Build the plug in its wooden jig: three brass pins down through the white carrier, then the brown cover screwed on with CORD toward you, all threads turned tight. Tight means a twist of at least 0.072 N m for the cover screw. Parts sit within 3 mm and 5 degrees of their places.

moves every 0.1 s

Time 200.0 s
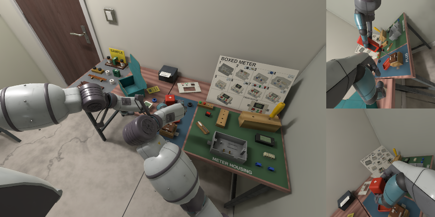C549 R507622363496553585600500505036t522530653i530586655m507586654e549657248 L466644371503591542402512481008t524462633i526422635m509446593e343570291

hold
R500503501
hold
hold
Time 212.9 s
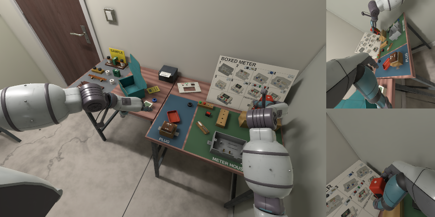C549 R627635377514553583599500483063t521516653i530599655m506599654e582657232 L466644371503591542402512481085t521514652i522371653m509446593e343570291

R498494491 L502501500499497499500t500488502i500514502
R497489483 L504501500497494497500t500485501i500515501
R496484475e504502483 L506501500496489495500t500488500i500512500
R495483469e504502478 L508502499495486494500t500490500i500511500
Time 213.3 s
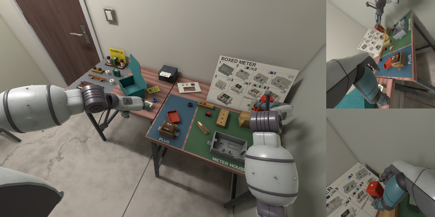C549 R626631369514553583599500483063t521516653i530599655m506599654e582657228 L467645371503592538406515470059t522497653i522389654m509446593e343572291

R495483464e503502473 L510503498494484494500t500495500i500506500
R493485459e500502468 L510502499494484493500t500495500i500504500
R492491454e498503461 L509503499494483493500t500496500e506515502
R492495455e496502459 L509504499494483493500t500498500i500504500m500500499
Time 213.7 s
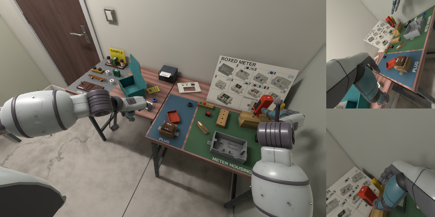C549 R623626351514553583599500483063t521516653i530599655m506599654e582658215 L471646370504595530418520447050t522491653i522395654m509446593e345578291

R494497464e497501465 L510503499494483493500t500501500i499500500m499500500
R496497476 L510501500494483493500t500499500
R499502489 L509504499493483494500i500498500
R500500498 L509504500494483494500
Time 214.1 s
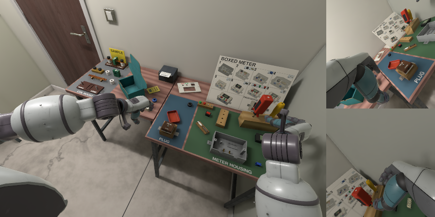C549 R622625343514553584599500483063t521516653i530599655m506599654e581658205 L475647370507597522435521427049t522490653i521395654m508446593e349586292

R500500501 L509504500494483493500m501500500
L510504499495483493500
L510502498495484493500
L509503498496484493500
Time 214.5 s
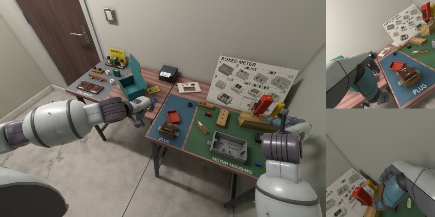C549 R621625343514553583599500483063t521516653i530599655m506599654e581658205 L479648369513598516457521412049t522490653i522395654m509446593e353595292

L509503499496483492500
L509505498496483492500
L509504498497483492500e514524497
L510504498498483492500
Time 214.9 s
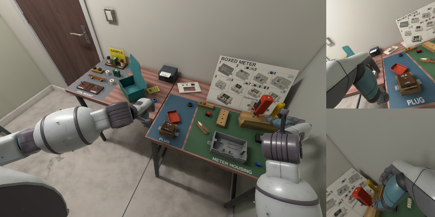C549 R621625343514553583599500483063t521516653i530599655m506599654e581658205 L483650368521597515482519404049t522490653i522395654m509446593e358605290

L510503498498483492500
L509503498499483491500
L509504497499483491500
L510505497500483491500
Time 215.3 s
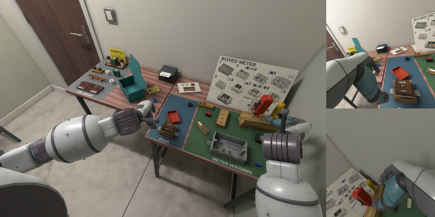C549 R621625343514553583599500483063t521516653i530599655m506599654e581658205 L487651367530593519509518402049t522490653i522395654m509446593e365616286

L510504497501483492500e523529490
L510504497501483492500e524528489
L510503497501483491500e525528488
L510505497502483491500e527529486
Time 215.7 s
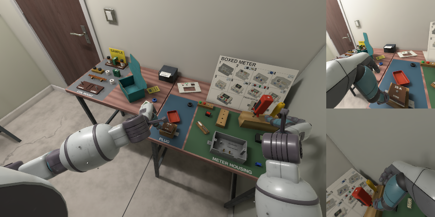C549 R621625343514553583599500483063t521516653i530599655m506599654e581658205 L491653367536589528534516407049t522490653i522394654m509446593e375628282

L510506496502483492500e528530485
L510504496503483492500e530529485
L511504496504483491500e531527484
L511504497504483491500
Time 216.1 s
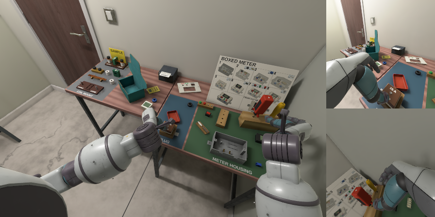C549 R621625343514553583599500483063t521516653i530599655m506599654e581658205 L495654365539583541558513419049t522490653i522394654m509446593e386639275

L511504497504483492500
L510505497503483492500
L510505497504483492500
L511505497504483492500e536519486
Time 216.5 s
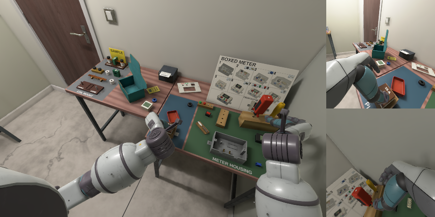C549 R621625343514553583599500483063t521516653i530599655m506599654e581658205 L499656365537576554577509436049t522490653i522394654m509446593e400649267

L511505496504483491500e536517487
L511505497503483491500e537515487
L510507497503484492500e536514486
L510506498503486493500e532511488
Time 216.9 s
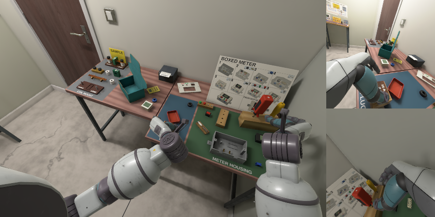C549 R621625343514553583598500483063t521516653i530599655m506599654e581658205 L503658364532568566590501456049t522490653i522394654m509446593e415656262

L507511498502490495500e522508490
L504510499502494497500e512504494
L501508499
L499503500500499500500
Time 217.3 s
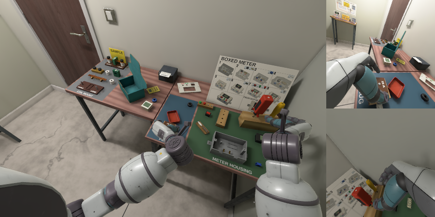C549 R621625343514553583599500483063t521516653i530599655m506599654e581658205 L505661364529566569593498463049t522490653i522394654m509446593e421658259

hold
L500500500
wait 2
L500505500i500501500
L500510500t500496500i500504500
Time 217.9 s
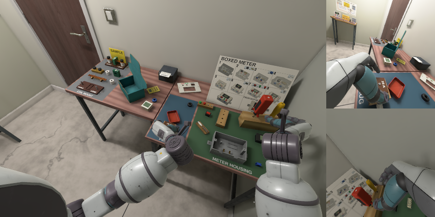C549 R621625343514553583599500483063t521516653i530599655m506599654e581658205 L505662364529566569593498463049t522490653i522395654m509446593e421658259

L500513500t500498500i500503500
L500513500t500494500i500506500m500500497
L500510500t500499500i500502500m499500500
L500507500t500498500i500503500
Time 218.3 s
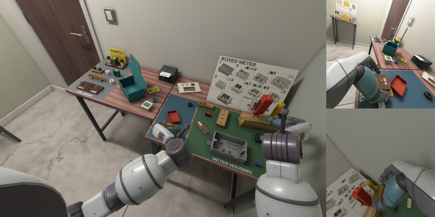C549 R621625343514553583599500483063t521516653i530599655m506599654e581658205 L505667364529566569593498463042t522485653i522400654m509445591e421658257

Li500499500m500500502
hold
L500500500
hold
Lt500499500i500502500
Lt500495500i500505500
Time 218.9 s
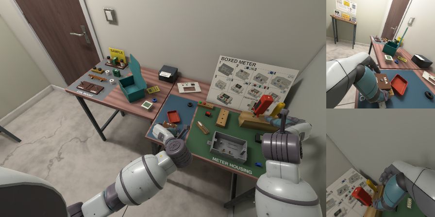C549 R621625343514553583599500483063t521516653i530599655m506599654e581658205 L505668364529566569593498463042t522485653i522400654m509446593e421658257

hold
Li500505500
Lt499496500i500505500
Li500501500
Lt500498500i500502500m500500499
Lt501494499i501507499m500500497
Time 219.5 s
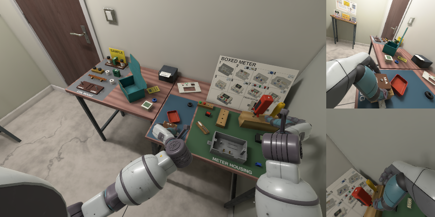C549 R621625343514553583599500483063t521516653i530599655m506599654e581658205 L505668364529566569593498463035t522480654i521405655m509445593e421658257

Lt501489499i501512499m500501496
Lm500500496
Lt500488498i501513498m500500496
Lm500500496
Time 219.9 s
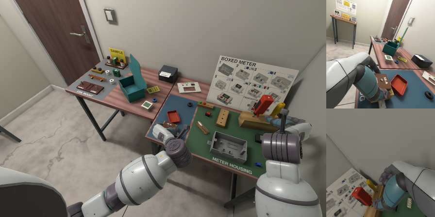C549 R621625343514553583599500483063t521516653i530599655m506599654e581658205 L505668364529566569593498463033t522480653i521406655m509446587e421658257

Lm500500496
Lt501487498m500500496
hold
Lm500500496
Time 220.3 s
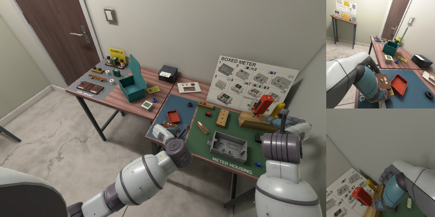C549 R621625343514553583599500483063t521516653i530599655m506599654e581658205 L505668364529566569593498463033t522480653i521406654m509446583e421658257

hold
hold
L501500501m500499498
L501500502
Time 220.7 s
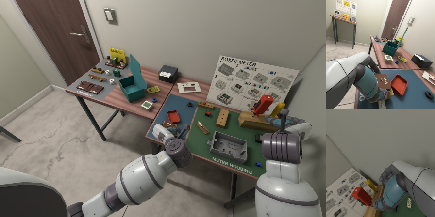C549 R621625343514553583599500483063t521516653i530599655m506599654e581658205 L505668364529566569593498463033t522479653i521406654m509445580e421658257

L501500503
L501500503
L501500502
L501500501501500499500e497499503
